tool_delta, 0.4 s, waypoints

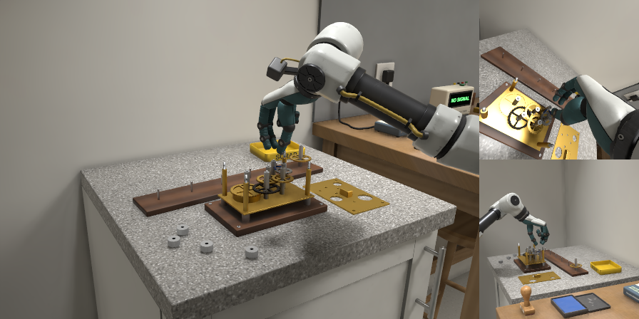R 71 239 785, -5 100 8, -55 -9 83, 13, tips 15 33 124, 24 61 125, 6 61 125, -10 41 66, -21 39 59. Base. Camera 1227, 0 32 95, 100 0 0

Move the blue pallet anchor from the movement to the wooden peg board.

R501499529500500500497t500503500i500497500m500498500r500500500l500500500
